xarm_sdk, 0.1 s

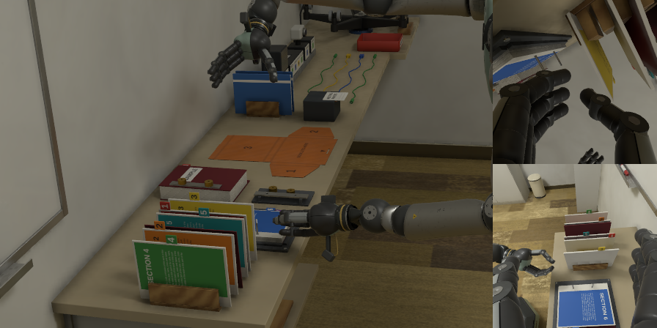R 688 79 410, 1 88 -48, 100 -1 -1, 126, tips 0 -75 145, 23 74 147, 0 74 147, -23 74 147. L 571 230 105, 95 -21 -22, 30 79 54, 11, tips 0 15 145, 23 -14 147, 0 -14 147, -23 -14 147. Base. Camera 156 1902 956, 26 -89 -38, -96 -26 -6
right.set_servo_cartesian([688.4, 79.1, 410.2, -179.3, -61.5, 88.7])
right.set_gripper_position(850)
right.move_thumb(0.0, -75.3, 145.1)
right.move_index(23.0, 73.7, 146.7)
right.move_middle(0.0, 73.7, 146.7)
right.move_ring(-23.0, 73.7, 146.7)
left.set_servo_cartesian([570.9, 230.2, 105.1, 112.7, 54.4, 96.3])
left.set_gripper_position(75)
left.move_thumb(0.0, 15.2, 145.0)
left.move_index(23.0, -13.7, 146.7)
left.move_middle(0.0, -13.6, 146.7)
left.move_ring(-23.0, -13.8, 146.7)
base.move(0.0, 0.0, 0.0)

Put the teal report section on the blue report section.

right.set_servo_cartesian([688.5, 79.3, 410.2, -179.3, -61.5, 88.7])
right.move_index(23.0, 73.6, 146.8)
right.move_middle(0.0, 73.6, 146.8)
right.move_ring(-23.0, 73.6, 146.8)
left.set_servo_cartesian([578.2, 279.8, 113.8, 111.5, 69.0, 98.3])
left.move_thumb(0.0, 14.9, 145.0)
left.move_index(23.0, -13.2, 146.7)
left.move_middle(0.0, -13.4, 146.8)
left.move_ring(-23.0, -13.4, 146.8)
base.move(0.0, 0.2, 0.0)
